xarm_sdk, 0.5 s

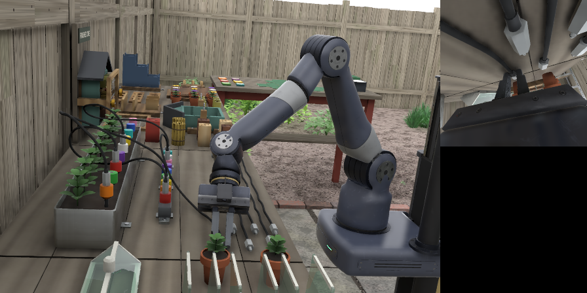R 506 335 16, 7 71 -70, -99 11 0, 15. Base. Camera 626 1259 472, -11 -96 -26, -99 9 7
arm.set_servo_cartesian([505.5, 335.3, 15.6, 179.6, 45.9, -96.4])
arm.set_gripper_position(117)
base.move(0.0, 0.0, 0.0)

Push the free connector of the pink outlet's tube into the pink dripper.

arm.set_servo_cartesian([502.9, 306.3, 61.0, 180.6, 44.8, -95.2])
arm.set_gripper_position(1)
base.move(-0.1, -0.1, 0.0)
